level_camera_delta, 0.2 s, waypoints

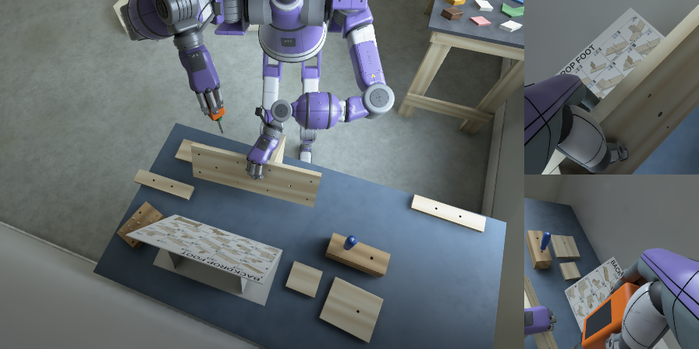R -168 672 513, 0 100 0, 31 0 -95, 34, tips 1 21 122, 19 68 125, 6 73 126, -13 73 121. L -101 1025 474, -14 93 -35, 51 37 78, 12, tips 18 -33 124, 21 -61 125, 5 -58 124, -12 -53 121. Base. Camera 1194, -7 91 41, 100 8 0

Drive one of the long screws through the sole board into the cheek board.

R500499501500500500485t518551476i501470487m499480493r504495499 L504482509478500509488t504449467i498531484m500514493r501504498 B500500500
